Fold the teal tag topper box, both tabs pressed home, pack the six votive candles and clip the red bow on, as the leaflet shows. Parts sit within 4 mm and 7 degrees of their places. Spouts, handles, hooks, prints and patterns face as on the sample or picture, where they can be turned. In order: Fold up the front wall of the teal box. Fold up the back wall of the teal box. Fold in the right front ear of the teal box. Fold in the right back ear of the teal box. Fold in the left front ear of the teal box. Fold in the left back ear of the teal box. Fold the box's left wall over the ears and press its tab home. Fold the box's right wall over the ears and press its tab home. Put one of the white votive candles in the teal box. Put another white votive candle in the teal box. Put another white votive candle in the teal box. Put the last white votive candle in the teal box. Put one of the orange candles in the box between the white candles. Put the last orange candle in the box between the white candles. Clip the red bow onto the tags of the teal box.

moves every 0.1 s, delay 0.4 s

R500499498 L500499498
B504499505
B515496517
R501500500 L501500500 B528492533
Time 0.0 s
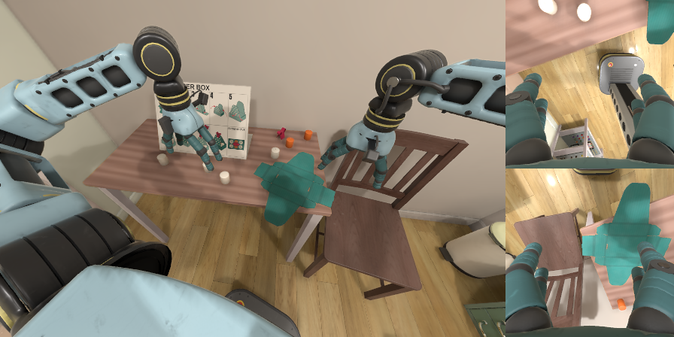C549 R560582319500600500411500546112t519434631i519566631m481566631r481434631e593521250 L460577329500600500589500455112t519566631i519434631m481434631r481566631e393544298 E527548

B539489545
B544488551
B544488550
B537489543
B526492531
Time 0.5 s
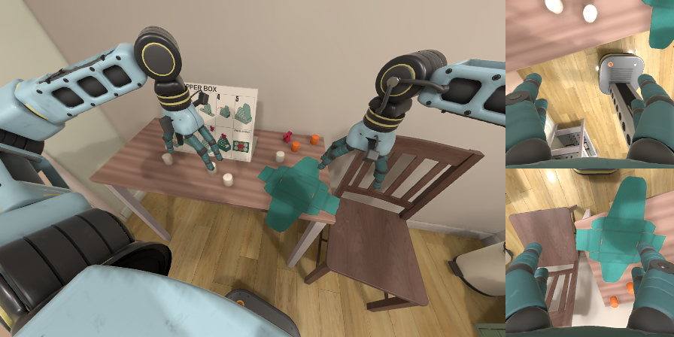C548 R561581320500600500411500546112t519434631i519566631m481566631r481434631e593521248 L460576329500600500589500454112t519566631i519434631m481434631r481566631e395543300 E527548

B512497515
L498498495
hold
hold
hold
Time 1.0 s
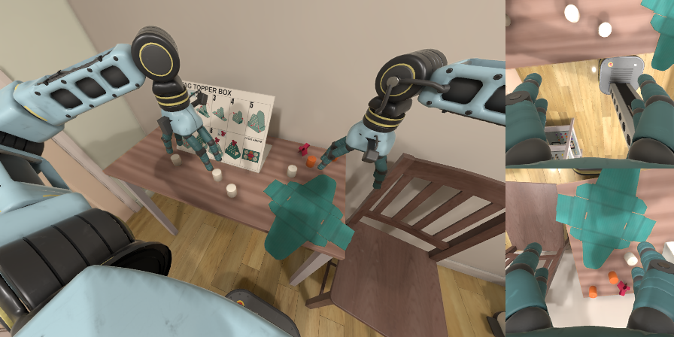C549 R560582318500600499411500546112t519434631i519566631m481566631r481434631e592520247 L459577328500600500589500454112t519566631i519434631m481434631r481566631e392544296 E527548

hold
hold
hold
hold
hold
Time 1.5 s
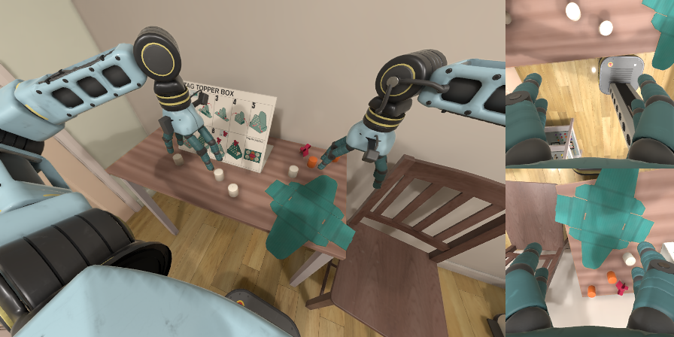C549 R560582319500600500411500546112t519434631i519566631m481566631r481434631e593521250 L460577329500600500589500454112t519566631i519434631m481434631r481566631e394543298 E527548

R501500499
hold
hold
hold
hold
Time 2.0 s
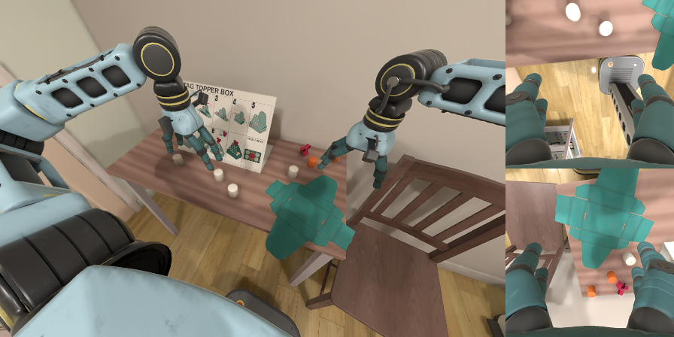C549 R560582319500600500411500546112t519434631i519566631m481566631r481434631e593521250 L460577329500600500589500454112t519566631i519434631m481434631r481566631e394544298 E527548

Le502503503
hold
Le502508505
hold
Le502508505
hold
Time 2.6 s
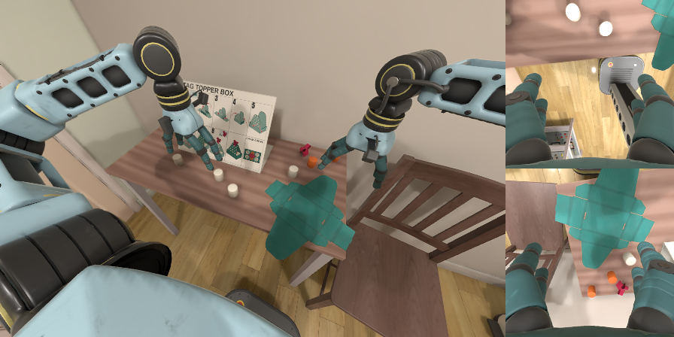C549 R560582319500600500411500546112t519434631i519566631m481566631r481434631e593521250 L460577329500600500589500454112t519566631i519434631m481434631r481566631e393544298 E527548

Le502507505
hold
Re499500501 Le502508504
hold
Le502508505
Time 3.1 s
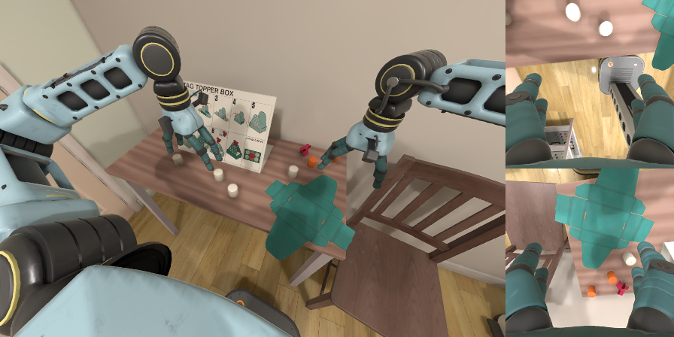C549 R560582319500600500411500546112t519434631i519566631m481566631r481434631e593521250 L460576329500600500589500454112t519566631i519434631m481434631r481566631e394547299 E527548

hold
Re500502501 Le504510505
hold
Re501501501 Le504513506
Re501501501 Le505514507
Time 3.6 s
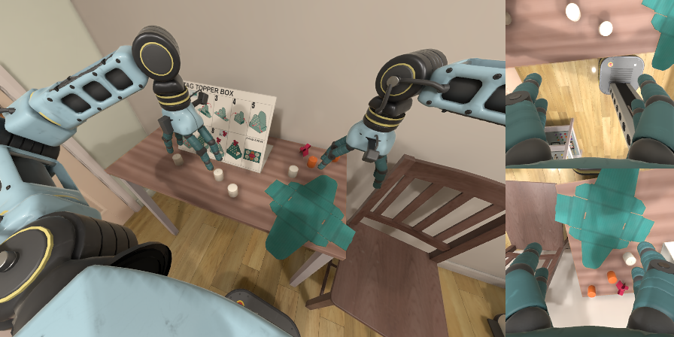C549 R560581319500600500411500546112t519434631i519566631m481566631r481434631e593520250 L460576329500600500589500454112t519566631i519434631m481434631r481566631e394549300 E527548

hold
hold
hold
hold
hold
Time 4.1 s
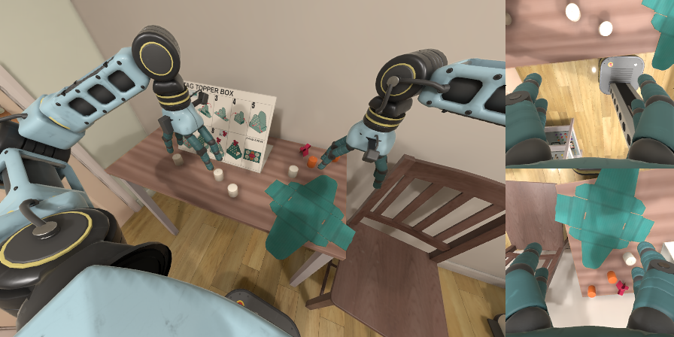C549 R560582319500600500411500546112t519434631i519566631m481566631r481434631e593521250 L460576329500600500589500454112t519566631i519434631m481434631r481566631e396553302 E527548

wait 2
Rt500494497i500506497m500506497r500494497
Rt500484492i500516492m500516492r500484492
Rt500477486i500524486m500524486r500476486
Rt500478485i500523484m500523484r500477484
Rt500486489
Ri500508493m500508493r500492493
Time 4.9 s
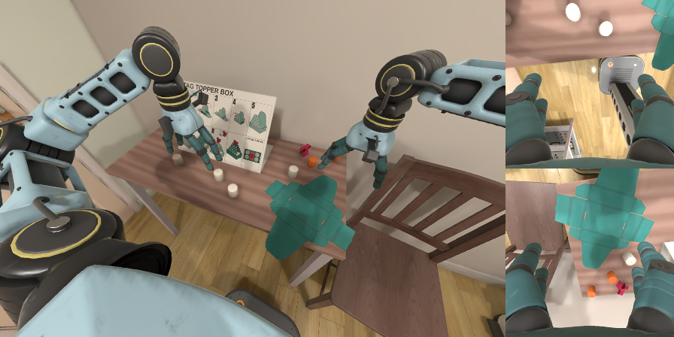C549 R560582319500600500411500546112t519433631i519567631m481567631r481433631e593521250 L460577329500600500589500454112t519566631i519434631m481434631r481566631e396554302 E527548

hold
hold
R503509498500501500500t500508505i500493505m500493505r500507505 L500499499500519500500t500493500i500507500m500507500r500493500
R505519498500503500500t500513508i500487508m500487508r500513508 L500499499500539500500t500488500i500512500m500512500r500488500
R507526497500504500500t500512508 L501499498500554500500t500488500i500512500m500512500r500488500
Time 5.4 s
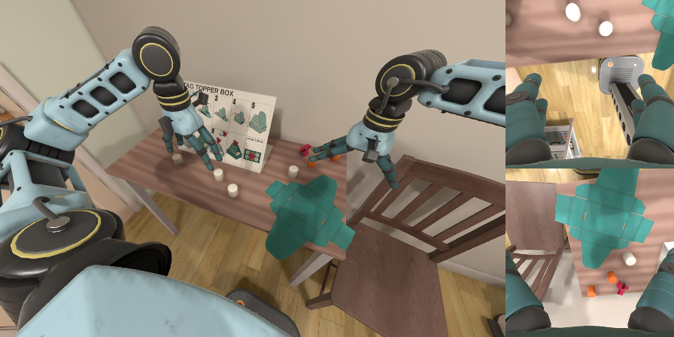C549 R560582319500600500411500546112t519406614i519593614m481593614r481407614e593521250 L460577329500600500589500454112t519566631i519434631m481434631r481566631e396554302 E527548

R507529497500504500500t500513508i500490506m500490506r500510506 L501500498500561500500t500489500i500511500m500511500r500489500
R508530497500504500500t500512508i500489507m500489507r500511507 L501500498500563500500t500489500i500511500m500511500r500489500
R508531497500504500500t500513508i500489507m500489507r500511507 L500500498500563500500t500489500i500511500m500511500r500489500
R508531497501505500500t500512506i500486508m500486508r500514508 L500499499500563499500t500489500i500511500m500511500r500489500
R508530498501505500500t500512503i500487505m500487505r500513505 L500499499500564499500t500489500i500511500m500511500r500489500
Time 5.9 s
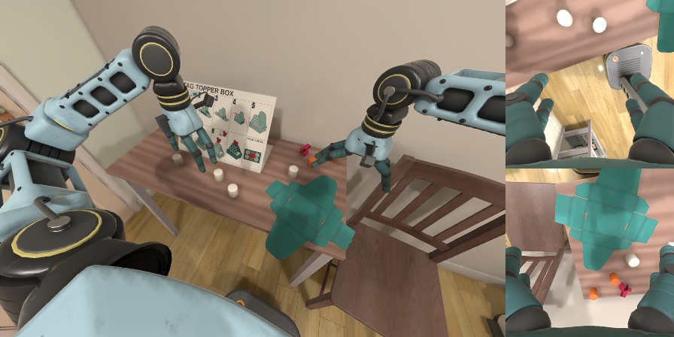C549 R561586319500600500412500548112t519417621i519584620m481584620r481416620e594523250 L460577329500600500571500429095t519555631i519444631m481444631r481556631e396555303 E527548

R507530497501504500500t500511501i500488503m500488503r500512503 L501499499500564500500t500489500i500511500m500511500r500489500
R507530497500504500500t500512500i500490501m500490501r500510501 L501499498500564500500t500488500i500511500m500511500r500489500
R507531498500504500500t500507500i500487500m500487500r500513500 L501500498500564500500t500488500i500512500m500512500r500488500
R507531498500504500500t500505500i500493500m500493500r500507500 L500503499500561499500t500494500i500512500m500512500r500488500
R507531498500504500500t500503500i500495500m500495500r500505500 L499518499501550495500t500495500i500506500m500506500r500494500
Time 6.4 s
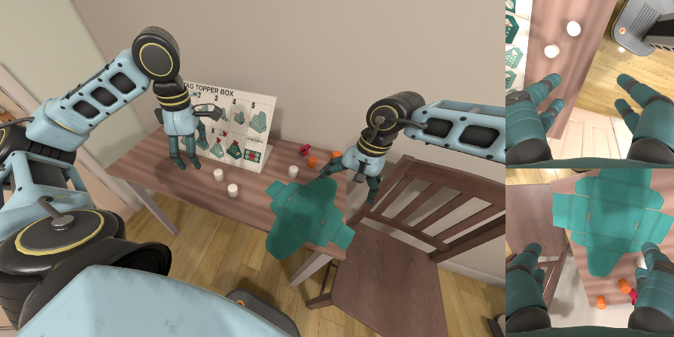C549 R564599318500600500415500553112t519436631i519568630m481568630r481432630e597527251 L460577329500600500492500400064t519539631i519459631m481459631r481541631e396555303 E527548

R506531498501504500500i500497501m500497501r500503501 L499536498502537489500t500498499i500502499m500502499r500498499
R504530499501505500500t500508500i500489501m500489501r500511501 L498549498502527485500t500494498i500506498m500506498r500494498e469467451
R502530500501505500500t500503501i500495501m500495501r500505501e497512508 L498555498502522483500t500499500i500502500m500502500r500498500e475465451
R500531501500505500500t500507500i500489500m500489500r500511500 L498557498501519482500
R499531502500504500500t500497500i500503499m500503499r500497499 L499559499501518482500
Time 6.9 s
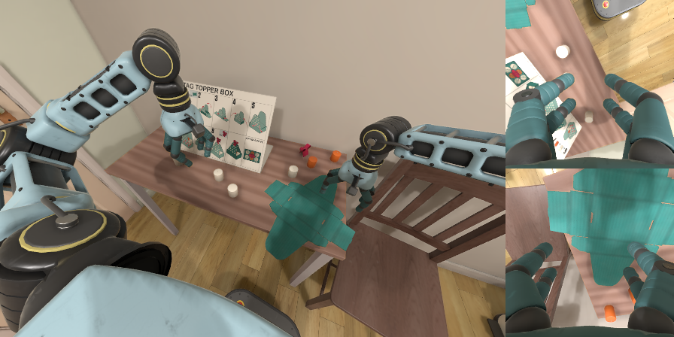C549 R567611318500600499418500558090t519448631i519554631m481554631r481446631e598532252 L460578329502600499421501439034t519525631i519474632m481474632r481526632e395555301 E527548

R498531503500504500500 L502559496501518482500
R497531502501504500500 L506556492501518482500
R496531502501504500500 L517544483501518482500
R496530503501504500500t500499500i500502500m500502500r500498500 L529532475501518482500
R495531503 L539518468501518482500
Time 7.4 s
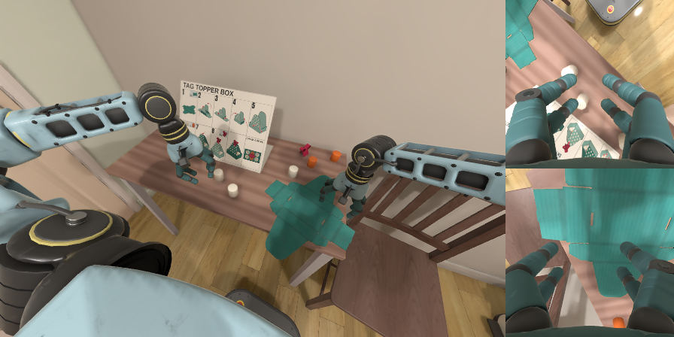C549 R568623319500600500422500563074t519454631i519544632m481544632r481456632e597537255 L460599329522597497407520468030t519523631i519477631m481477631r481523631e386544285 E527548

R496529503 L544510465501518482500
R497522502 L546504463501518482500
L546502462500518482500
R499509499 L547501463500519482500
Rt500501500 L548502464500519482500
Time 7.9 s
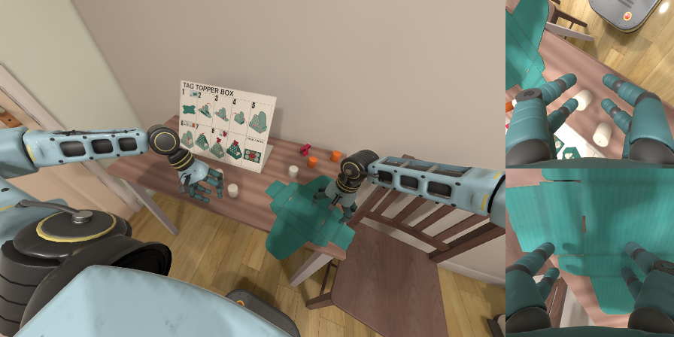C549 R566636320500600500426500567084t519450631i519550631m481550631r481450631e594544259 L468616322543589489410543492030t519523631i519476631m481476631r481523631e386544284 E527548

Rr500501500 L548505465500519482500
R500509499 L546509465500518482500
Ri500502500m500502500 L541521469500518483500
Rt500502501 L534533473500516484500
Rr500502500 L526545480500512489500
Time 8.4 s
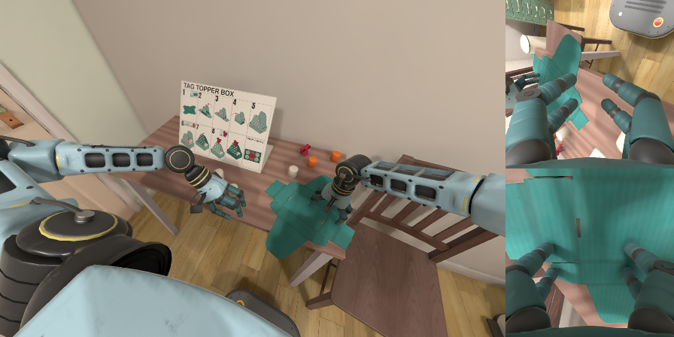C548 R566640322500600500426500567085t518448631i519550631m481550631r481449631e593547261 L487618309559577477424563514030t519523631i519476631m481476631r481523631e389551292 E527548

Rt500503501 L519549485
Ri500503500m500503500 L511538490
Rr500503501
hold
Rt500504501m500503500 L501503500
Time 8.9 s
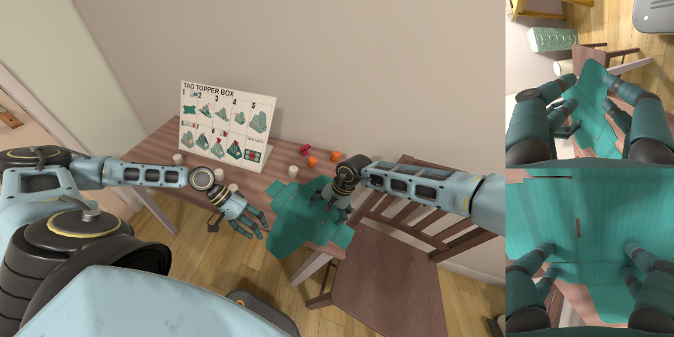C548 R566640322500600500426500567085t518448631i519549631m481549631r481448631e593547261 L502627297568563462445578530030t519523631i519476631m481476631r481523631e396566301 E527548

Ri500503500
Rm500503500r500503500
Ri500504500
Rm500504500r500503500
Rt500504501 L501499501
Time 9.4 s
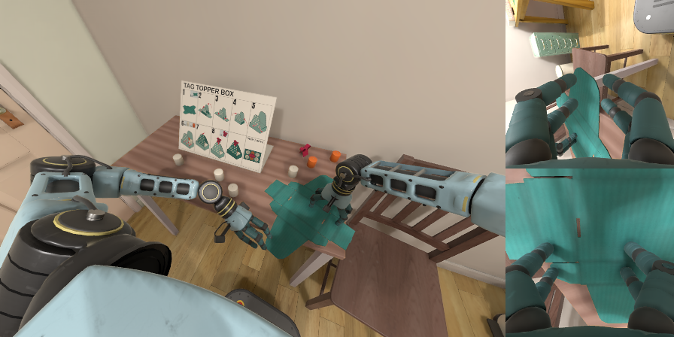C548 R566640322500600500426500567085t518449631i519550631m481550631r481449631e593547261 L505636294568561460447579531030t519523631i519476631m481476631r481523631e399572303 E527548

hold
hold
L501500501
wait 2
L503508500
L505515499
L509516496
L513511494e510510506
L515504493
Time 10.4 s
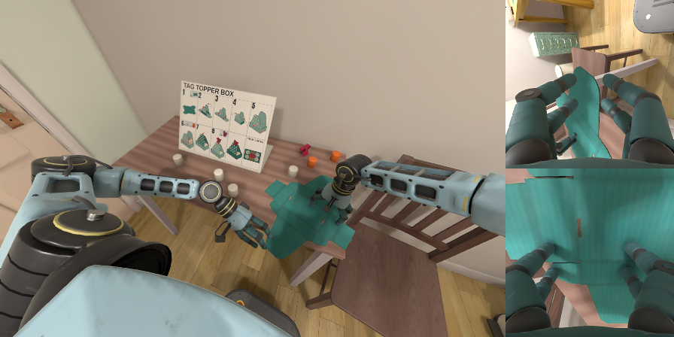C548 R566640322500600500426500567085t518449631i519551631m481550631r481449631e593547261 L505636294568562460447579531030t519523631i519476631m481476631r481523631e399573303 E527548

Ri500503501r500503501 L515497493
L512490495
Rt500504501 L508485499
Rm500499500 L506485504
Rm500498500 L506488508499499500500t500499500i500501500m500501500r500499500
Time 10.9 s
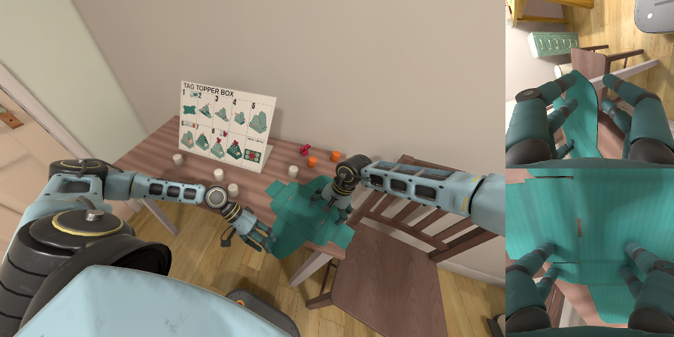C548 R566640322500600500426500567085t519449631i519551631m481551631r481449631e593547261 L509640293568562460447579531030t519523631i519476631m481476631r481523631e402576304 E527548

L508493515496496502500t500496499i500507498m500507498r500493498
Rm500498500 L511497522492493504500t500491497i500514496m500514496r500486496
Ri500504499 L514499526488490507500t500488496i500519494m500519494r500481494
Rt501505501r500504500 L516499526486490509500t500492498i500512496m500512496r500487496
L517498526488496508500t500505502i500492503m500492503r500507502
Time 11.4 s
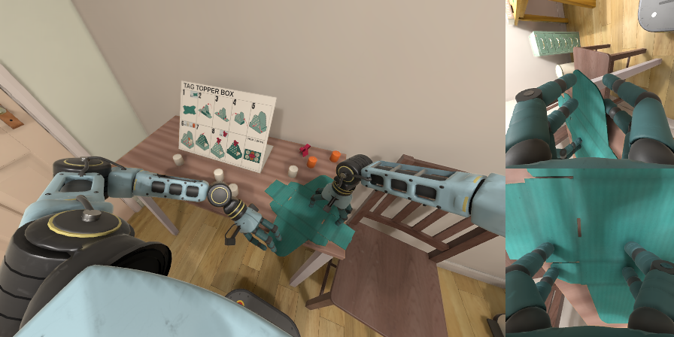C548 R566640322499600500426499567085t519449631i519550632m481552631r481449631e593547261 L512636293568562460446579530029t519522631i519477631m481477631r481523631e404576306 E527548

L517497524491503506500i500487504r500509503
L513493517494509503500i500486504r500510502
L509488509496512501500t500503501i500495501r500507501
L506482506498510500500i500501500
Rt500505502 L505479505r500501500
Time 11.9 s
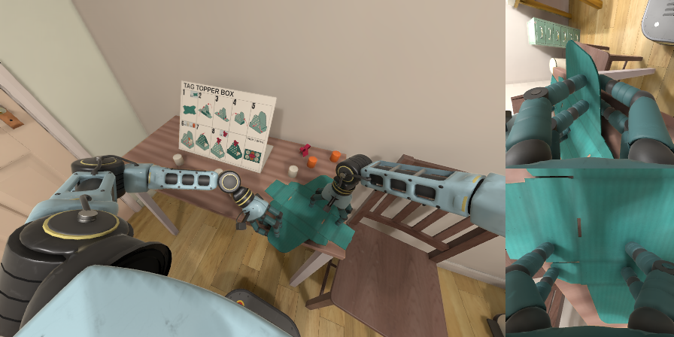C548 R566640322500600500426500567085t519449631i519551631m481551631r481449631e593547261 L518635303566562457437577513012t519515630i519486629m481488629r481516630e409579309 E527548

L508478508r500498500
Ri500503500 L511480511498499501500r500496500e510493509
Rm500499501 L515484515495495505500r500494500
Rt500505501 L520489519492490510500r500492499
Rt500502500i500496501m500494501r500506501 L523495522490487513500r500490498
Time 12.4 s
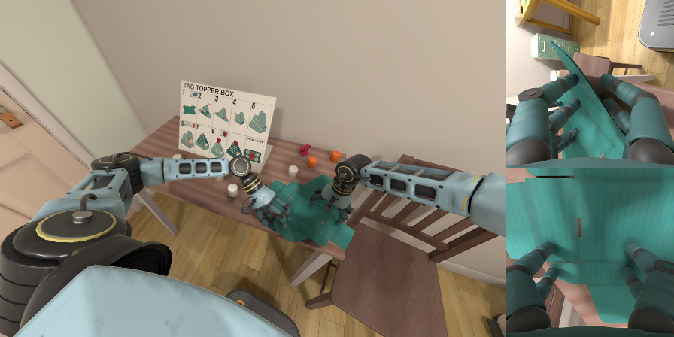C548 R566640322500600500426500567085t519449631i519551631m481551631r481449631e593547261 L521629306559560447437576516024t519520631i519479631m481480631r481526632e417581313 E527548

Rt500505500i500489501m500489501r500511501 L523500522489485515500r500489497
Rt500506500i500487501m500487501r500513501 L522503521489484515500i500503499r500489497
Ri500488501m500488501r500513501 L520506519489484516500r500490497
Rt500505501i500490501m500491501r500511501 L516508516488484516500i500503499r500491498
Rt500504501i500493501m500493501r500509501 L513509514488483516500i500503499
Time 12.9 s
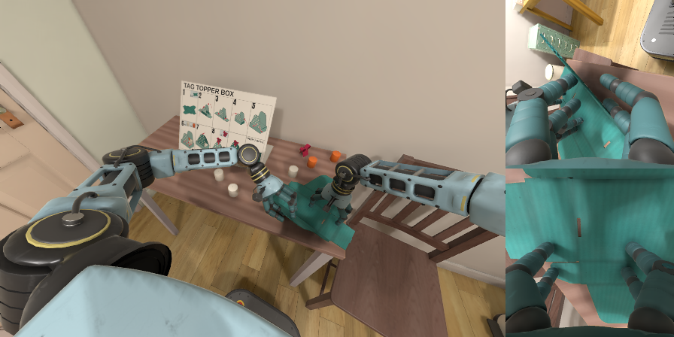C548 R566640322500600500426500567086t519449631i519551631m481550631r481449631e593547262 L527624312558561447429570503025t519520631i519478632m481480631r481525632e423580317 E527548

Rt500503501i500495501m500496501r500507501 L510508513489483516500
Rt500502501i500497501m500497501r500505501 L510506513490483516500r500496499
Rt500501500i500498500m500498500 L509505514491483517500r500497499
Rm500499500r500504500 L510504514491483517500r500498499
L510504515492482517500r500499500
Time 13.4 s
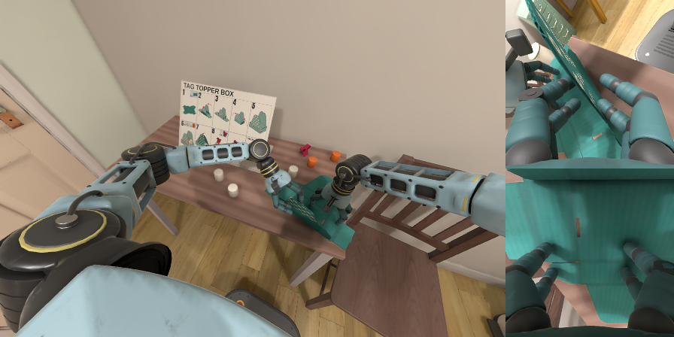C548 R565640322500600500426500567085t519448631i519549631m481549631r481448631e593547261 L533627319556565448418551475024t519520631i519480631m481480631r481517630e432580320 E527548

Rt500501501i500499501 L510505515492482517500i500501500r500499500
Rr500503501 L510506515492481516500r500499500
Rt500500501m500500501 L510508514492481516500r500499500e518492505
L509509513492481515500r500500499
Ri500500501r500503500 L508509512492482514500i500501500
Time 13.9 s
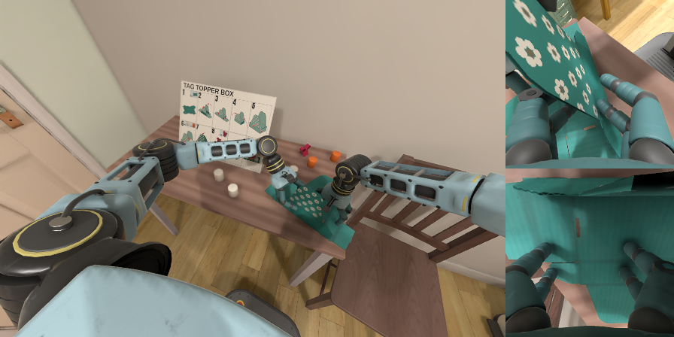C548 R565640322500600501426499567085t519448630i519549631m481549631r481448631e593547261 L537628324552571452418527450023t519520631i519481631m481480631r481517631e438578322 E527548

Rt500501500i500499500m500499500r500504500 L507509509494487510500i500500501
Rt500502500i500498500m500498500r500505500 L505507507i500499500r500498500
Ri500497500m500497500 L503505504i500499500
Ri500498501m500498501 L501503501500499500500t500504500i500495500m500496500r500501500
Rt500501501m500499501r500504501 L496498495499500498500
